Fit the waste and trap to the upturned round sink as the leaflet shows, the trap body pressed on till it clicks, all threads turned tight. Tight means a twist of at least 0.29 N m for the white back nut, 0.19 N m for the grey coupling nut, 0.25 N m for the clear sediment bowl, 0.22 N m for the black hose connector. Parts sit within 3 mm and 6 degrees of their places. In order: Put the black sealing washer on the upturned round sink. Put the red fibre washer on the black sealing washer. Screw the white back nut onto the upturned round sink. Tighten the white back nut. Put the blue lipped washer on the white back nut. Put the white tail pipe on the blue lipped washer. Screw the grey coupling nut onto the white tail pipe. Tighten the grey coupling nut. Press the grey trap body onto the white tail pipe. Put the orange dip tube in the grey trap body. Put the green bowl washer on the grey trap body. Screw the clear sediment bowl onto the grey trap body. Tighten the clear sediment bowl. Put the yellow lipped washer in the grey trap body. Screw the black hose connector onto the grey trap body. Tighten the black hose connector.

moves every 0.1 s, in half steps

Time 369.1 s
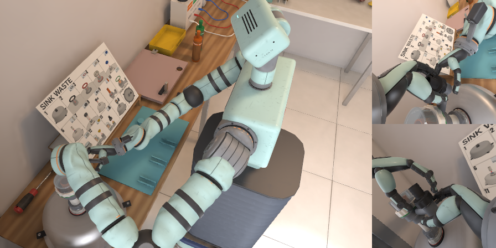C551 R436710367463514408407500538048t513509604i518570605m504569605e526703450 L436700367500600500546499411050t513492605i520429606m506429605e493676295

L504496502500410500500t499500500e511470483
L502498502500410500500
L502498502500410502500
L502494502500408502500e471482521
L504494502502408500500
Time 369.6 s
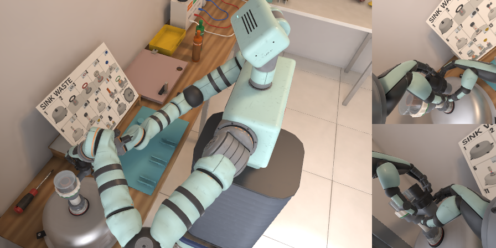C551 R436710367463514408407500538048t513509604i518570605m504569605e526703450 L436700367501600500597499478051t512492605i520429606m506429605e491668295

L502496502500408500500
L502496502498410500500
L502496502498420500500
L502496502498436500500
L504494502498464500500
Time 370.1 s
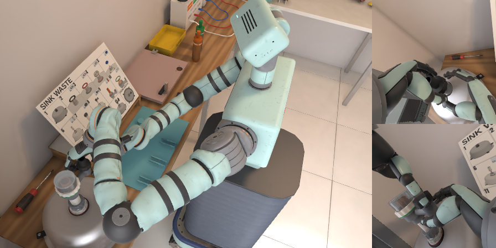C551 R436710367463514408407500538048t513509604i518570605m504569605e526703450 L436700367500600500588500548051t512492605i520429606m506429605e479661308

L504494500500488500500
L504498500500498500500
hold
Lt500498500i500502500m500503500
Lt500495500i500505500m500505500
